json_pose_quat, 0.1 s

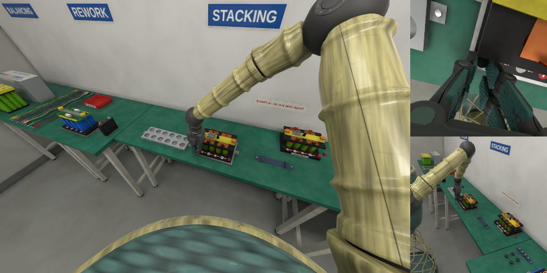R 619 142 48, 1 0 -100, -19 -98 0, 15. Camera 131 14 643, 70 12 -70, 17 -99 0
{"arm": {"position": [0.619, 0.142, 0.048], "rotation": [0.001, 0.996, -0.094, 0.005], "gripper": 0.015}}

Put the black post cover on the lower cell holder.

{"arm": {"position": [0.619, 0.142, 0.045], "gripper": 0.000}}
